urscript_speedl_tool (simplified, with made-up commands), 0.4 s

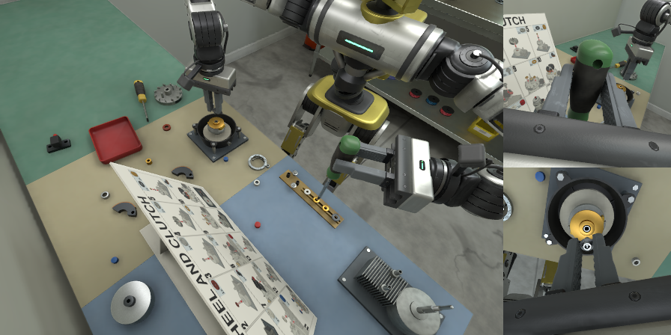R -80 466 506, 0 100 0, -95 0 33, 14. L 165 313 235, -94 6 33, 33 0 94, 31. Base. Camera 594, 4 83 56, 100 -5 0

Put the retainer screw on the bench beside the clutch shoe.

right: speedl(in_tool([0.104, 0.031, 0.024, 0.00, 0.00, 0.66]), a=5)
right: rq_move(231)
left: speedl(in_tool([0.000, 0.000, 0.000, 0.00, 0.00, 0.00]), a=5)
left: rq_move(255)
set_base([0.000, 0.000, 0.000])
